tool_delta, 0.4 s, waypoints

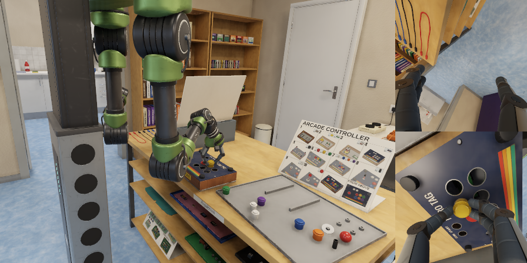R 85 481 1096, -5 99 16, -98 -2 -19, 25, tips 0 -21 145, 12 21 146, -12 21 146. L -484 425 1406, -17 83 53, -50 39 -78, 126, tips 0 75 145, 12 -74 147, -12 -74 147. Base. Camera 1366, 1 29 96, 100 -4 0

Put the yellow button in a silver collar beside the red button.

R495500508500518500485t500511497i500491497m500490497 L500500500 B500500500
